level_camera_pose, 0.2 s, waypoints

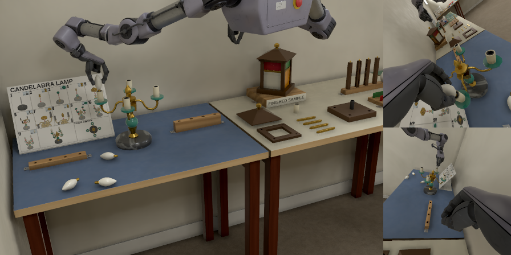R 186 455 2028, -5 94 -33, -100 -5 1, 0, tips 15 41 124, 21 52 125, 5 49 125, -12 41 60, -27 39 55. L -420 534 1762, -1 100 0, -84 0 -54, 26, tips 15 -27 124, 22 -67 125, 5 -69 125, -12 -43 56, -28 -40 51. Base. Camera 831, -2 40 92, 100 5 0
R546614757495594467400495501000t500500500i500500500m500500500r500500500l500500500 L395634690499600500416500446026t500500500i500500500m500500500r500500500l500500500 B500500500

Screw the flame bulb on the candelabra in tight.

Rt501504499i500498499m500500499 L395634691499600500423500437026t501499500i500499500m500499500
